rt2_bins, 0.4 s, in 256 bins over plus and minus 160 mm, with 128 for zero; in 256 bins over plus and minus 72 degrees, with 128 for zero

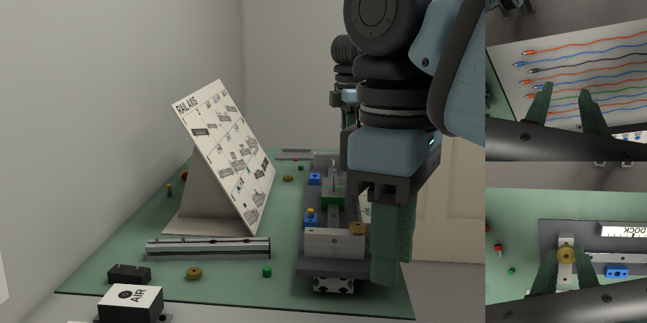R 375 -379 992, 0 0 -100, -26 97 0, 23. L 367 380 1067, -1 0 -100, 38 92 0, 36. Base. Camera 425 764 1268, 18 -94 -28, -98 -17 -3

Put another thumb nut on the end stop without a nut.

0 128 128 121 128 128 128 255 128 128 128 128 128 128 171 128 128 128
